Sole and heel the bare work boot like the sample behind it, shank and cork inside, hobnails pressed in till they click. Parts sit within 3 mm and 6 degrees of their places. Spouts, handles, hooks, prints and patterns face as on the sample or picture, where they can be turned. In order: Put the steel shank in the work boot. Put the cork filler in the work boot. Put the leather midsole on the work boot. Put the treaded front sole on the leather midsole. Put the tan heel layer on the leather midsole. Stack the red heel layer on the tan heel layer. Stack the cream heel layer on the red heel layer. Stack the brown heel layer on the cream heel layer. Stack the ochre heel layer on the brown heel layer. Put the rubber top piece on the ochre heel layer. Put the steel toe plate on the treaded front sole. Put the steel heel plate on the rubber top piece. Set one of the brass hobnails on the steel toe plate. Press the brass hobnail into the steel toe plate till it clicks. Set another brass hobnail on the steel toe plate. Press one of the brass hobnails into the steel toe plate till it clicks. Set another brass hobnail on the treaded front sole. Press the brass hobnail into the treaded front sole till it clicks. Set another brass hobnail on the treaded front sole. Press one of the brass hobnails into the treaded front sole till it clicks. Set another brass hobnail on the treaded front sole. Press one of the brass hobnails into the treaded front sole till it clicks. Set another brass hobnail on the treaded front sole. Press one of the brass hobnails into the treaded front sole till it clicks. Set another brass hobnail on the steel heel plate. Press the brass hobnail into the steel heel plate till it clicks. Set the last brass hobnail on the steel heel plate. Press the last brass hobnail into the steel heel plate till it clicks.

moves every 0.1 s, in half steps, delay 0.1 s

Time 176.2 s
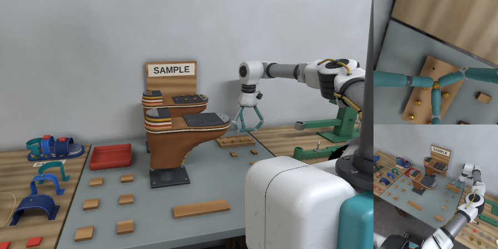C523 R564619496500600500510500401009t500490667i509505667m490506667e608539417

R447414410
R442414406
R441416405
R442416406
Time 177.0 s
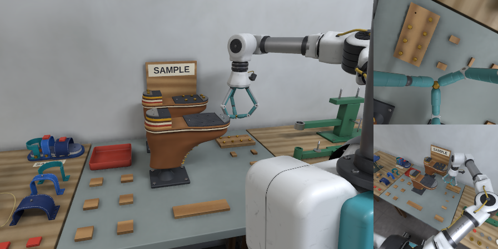C523 R546591467500600501510501401009t500490667i509505667m490506667e616520410

R440422402e487456484
R441428405e483456484
R442438406
R447456414
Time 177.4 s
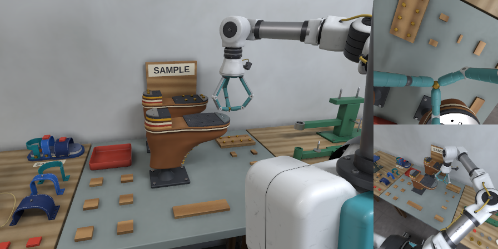C523 R536579451500600501510501401009t500490667i509505667m490506667e614512407

R456474429
R469494450
R480508470
R489510485
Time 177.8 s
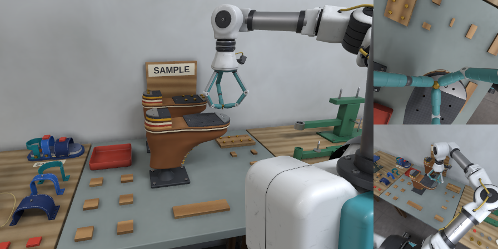C523 R528573438500600500510500401009t500490667i509505667m490506667e611507406

Ri498500499m502498499
hold
hold
hold
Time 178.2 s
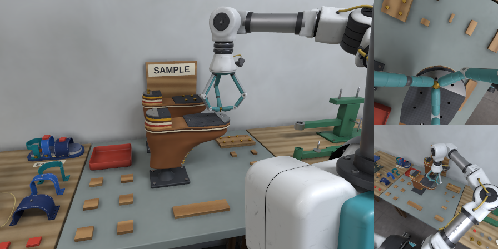C523 R527575436500600500510500401009t500490667i509506667m490505667e611508406

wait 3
R500498500
hold
hold
R499498497
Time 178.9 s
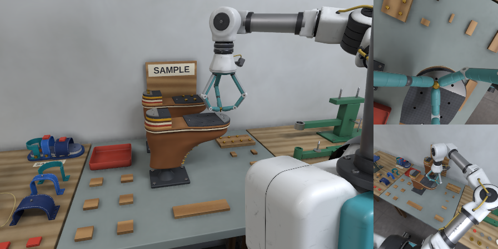C523 R527575437500600500510500401009t500490667i509506667m490505667e611508406

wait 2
R498504495
R498510495i498498498m503499498
R498512495
R499510497
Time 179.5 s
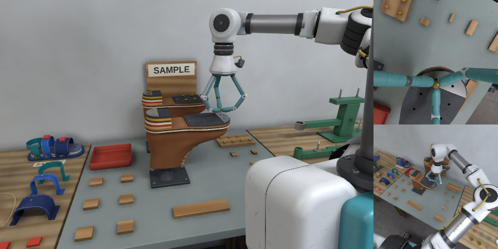C523 R527576436500600500510500401009t500490667i509505667m490505667e611508406

R499508497
R499506497
R499506497
R499506497
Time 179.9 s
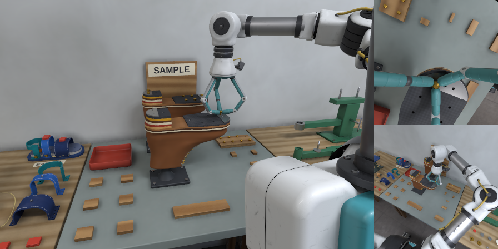C523 R527578437500600500510500401009t500490667i510505667m490505667e611509407

hold
hold
hold
hold
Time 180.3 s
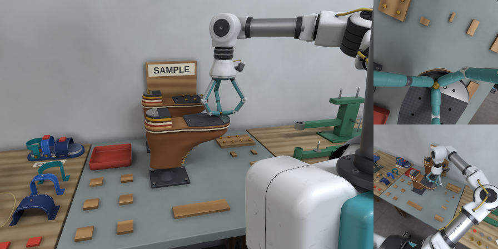C523 R527579437500600500510500401009t500490667i510505667m490506667e611509407

Ri499500500m501499500
Rt500501500i499500500m501500500
Rt500499500i501500500m499501500
Rt500498500i502501500m498501500
Rt500497500
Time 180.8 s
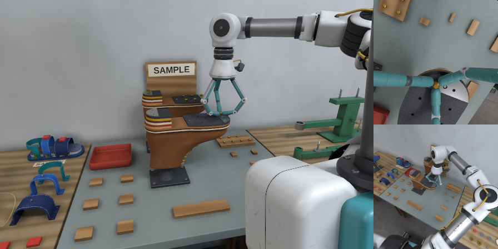C523 R527579437500600500510500401010t500489667i510506667m490506667e611509407

Rt500497500i502501500m498501500
hold
hold
R499492497
R499482497
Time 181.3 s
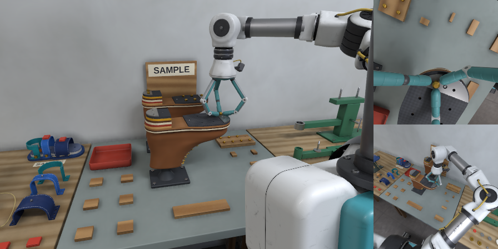C523 R527579437500600500510500401016t500486667i513507667m487507667e611509407

R499478497t500504501i496498500m504498500
R499482497
Rt500505500i496498500m504497500
Rt500505500i496498500m504497500
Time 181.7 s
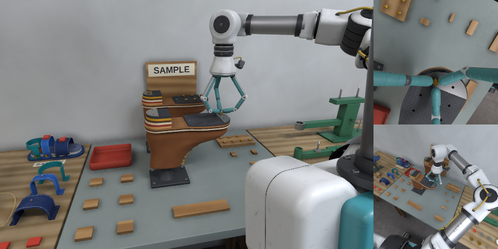C523 R527576437500600500510500401010t500489668i510505667m490506667e611509407

Rt500505500i496498500m504498500
Rt500505500i496498500m504498500
R499502497t500501500i499500500m501500500
R499512497t500503498i497498498m504498498
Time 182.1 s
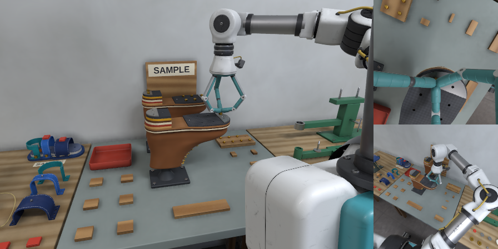C523 R527576437500600500510500401000t500494668i506503668m494503668e611508407

R499522497i496498498
R499526497t500503498
R499528497500500500500t500505498i495497498m505497498
hold
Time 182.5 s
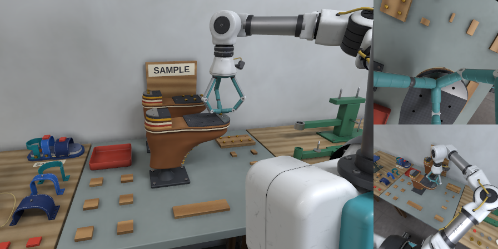C523 R527577437500600500510500401000t500495667i506503666m495503666e611509407

hold
hold
hold
Ri494498500m505497500
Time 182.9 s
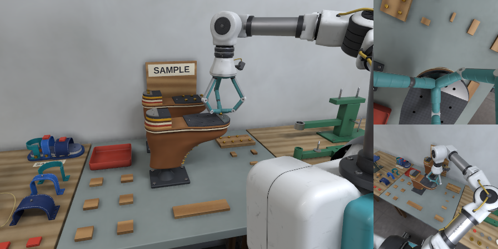C523 R527578437499600500510500401000t500495667i506502664m495503665e611510407

Rt500506497i493498499m506497499
hold
R500524496
R500528496
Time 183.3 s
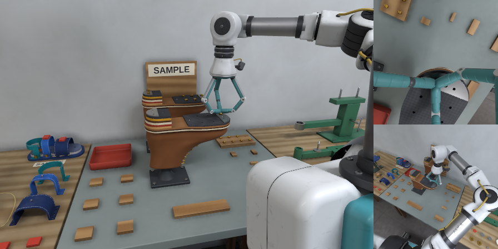C523 R527578437499600500510500401000t500494666i506501664m495503664e611510407

R500532496
R500534496
hold
R500530496t500507498
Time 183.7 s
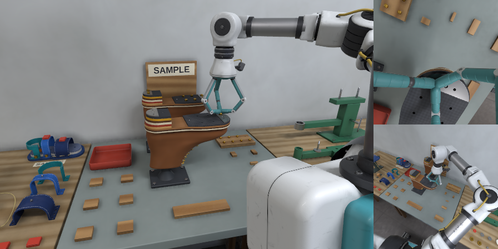C523 R527578437499600500510500401000t500494666i506501663m495502663e611510407

Rt500508497i492498500m507496500
Ri491497500m508496500
Rt500509496i490497499m509495499
hold
Rt500510496i489496498m510494498
R500522496
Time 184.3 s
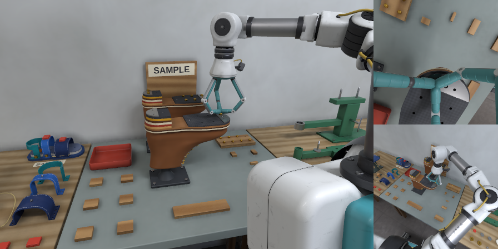C523 R527578437499600500510500401000t500494666i506501663m495502663e611510407

R500508496t500511495i487495497m512494497
R503494499
R506482507t500513493i486494495m513493495e503488493
R513478521t500510494i488495495m511494495e505490493
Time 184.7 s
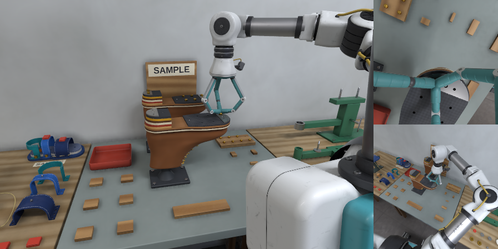C523 R527578437500600500510500401000t500495667i506501665m495503665e611510407

R524482541t500501498i496500498m503498498e507500499
R534500562t500491501i505505501m494503501
R543528583t500488501i508507502m490505502
R547550594t500491501m491505502
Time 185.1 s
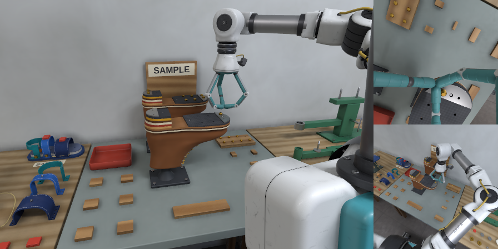C523 R531576445500600500510500401006t500490667i508504666m493505666e612509407

R548564597
R548570597
R547574594i501500500
R545578593
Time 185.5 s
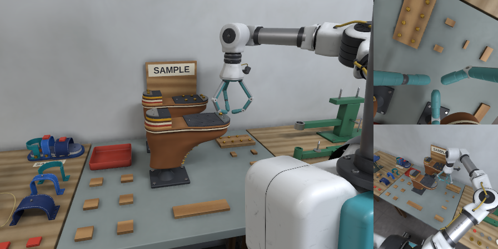C523 R539587461500600499510499401020t500484668i514508668m486508668e613516410

R543580592
R544580591
R543580592
R544582591
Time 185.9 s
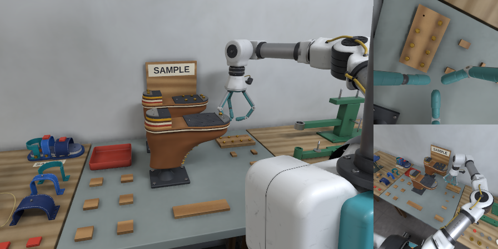C523 R547600478500600499510499401020t500484668i514508668m486508668e611525413

R543584588
R539582577
R531576565
R522566546
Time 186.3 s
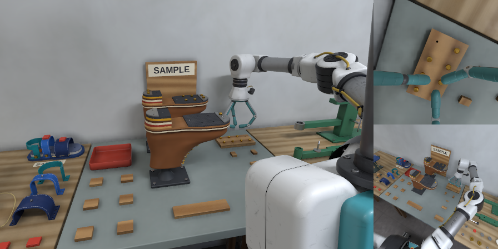C523 R554615493500600499510499401020t500484668i514508668m486508668e604535417

R512552527
R506536511
R502518501
hold
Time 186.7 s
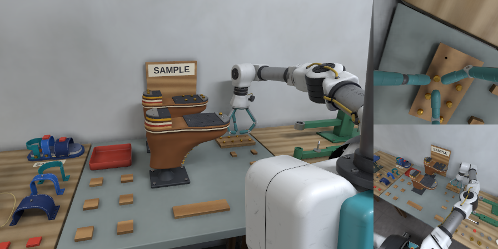C523 R556624498500600499510499401020t500484668i514508668m486508668e600543419

hold
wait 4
R499496493
hold
hold
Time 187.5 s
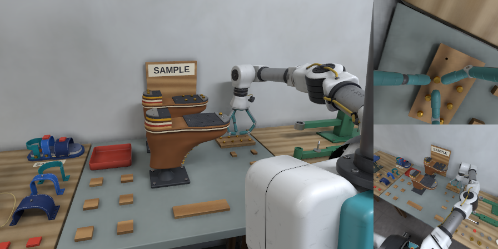C523 R556624498500600500510500401020t500484668i514508668m486508668e600543419

hold
hold
R502510496
R502520496
R502524496
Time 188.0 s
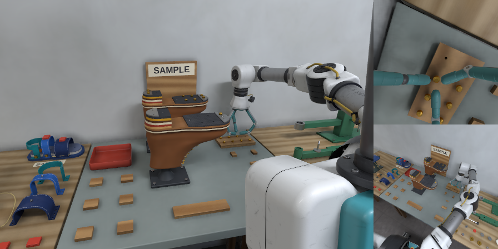C523 R556624498500600500510500401020t500484668i514508668m486508668e600543419

R499518497
R500510496
R500506496
hold
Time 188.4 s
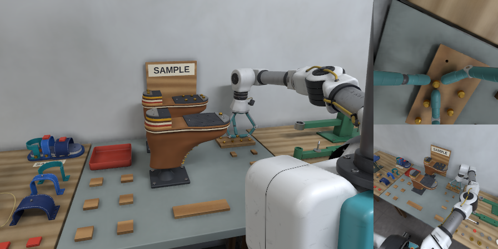C523 R557628498500600500510500401020t500484668i514508668m486508668e600545419

hold
Rt500503501i497498500m503498500
Rt500505501i495497500m505497500
Rt500505500
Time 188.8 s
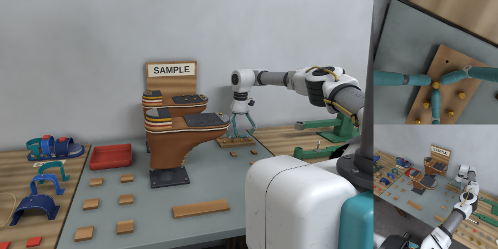C523 R557628498500600500510500401016t500486667i512507668m487507668e600545419

Rt500505500i495497500m505497500
Rt500501500i499500500m501500500
Rt500502499i497498498m503498498
Ri497498497m503498497
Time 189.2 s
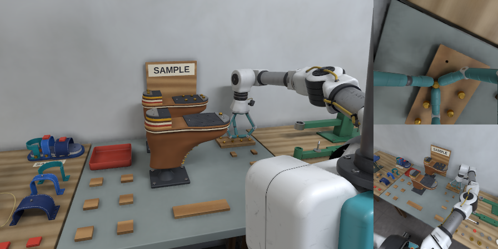C523 R557628498500600500510500401009t500490668i510506668m490506669e600545419

hold
Rt500501499
hold
hold
